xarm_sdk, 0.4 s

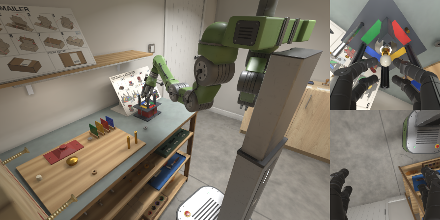R 164 -464 89, 0 0 -100, 0 100 0, 126, tips 18 -74 147, 18 74 147, -18 74 147, -18 -74 147. L 639 131 150, 19 33 -93, -87 49 0, 26, tips 18 21 147, 18 -21 147, -18 -21 147, -18 21 147. Base. Camera -272 745 635, 66 -58 -48, -65 -76 3
right.set_servo_cartesian([164.0, -463.6, 89.2, -180.0, -0.2, -179.9])
right.set_gripper_position(850)
right.move_thumb(18.4, -73.8, 146.7)
right.move_index(18.4, 73.7, 146.7)
right.move_middle(-18.4, 73.7, 146.7)
right.move_ring(-18.4, -73.7, 146.7)
left.set_servo_cartesian([638.7, 131.4, 150.2, 180.0, 22.2, -119.7])
left.set_gripper_position(177)
left.move_thumb(18.5, 21.5, 146.5)
left.move_index(18.4, -20.8, 146.7)
left.move_middle(-18.4, -21.0, 146.7)
left.move_ring(-18.4, 21.4, 146.5)
base.move(0.0, 0.0, 0.0)

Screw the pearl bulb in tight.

right.set_servo_cartesian([164.0, -463.5, 89.3, -179.9, -0.2, -179.9])
right.move_index(18.4, 73.6, 146.7)
right.move_middle(-18.4, 73.6, 146.7)
left.set_servo_cartesian([638.9, 131.6, 150.3, 179.9, 22.2, -121.2])
left.set_gripper_position(91)
left.move_thumb(18.5, 14.0, 146.5)
left.move_index(18.4, -14.0, 146.8)
left.move_middle(-18.4, -14.1, 146.8)
left.move_ring(-18.4, 14.4, 146.5)
base.move(-0.1, -0.2, 0.0)
